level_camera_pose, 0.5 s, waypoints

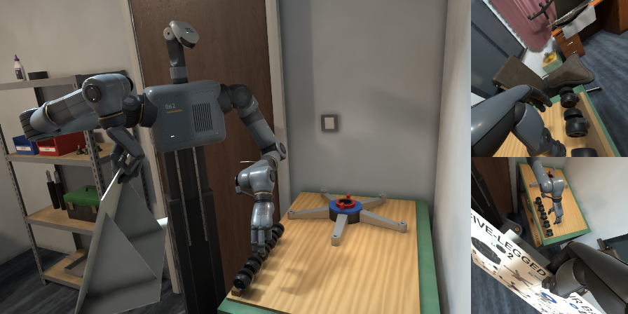R -330 261 827, -49 87 -9, 85 50 15, 0, tips 17 40 123, 24 53 125, 6 53 124, -14 43 56. L 22 586 974, 0 100 1, 15 -1 99, 72, tips 16 -2 124, 28 -91 125, 6 -91 125, -13 -40 67. Base. Camera 1545, -3 28 96, 99 10 0
R417565457451587491585550515000t500500500i500500500m500500500r500500500 L505647494500600501515499599072t500500500i500500500m500500500r500500500 B500500500

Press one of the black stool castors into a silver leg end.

R417565457451586492585550515000t508539477i498473484m500485491 L489651478499600500543501590072r500500501
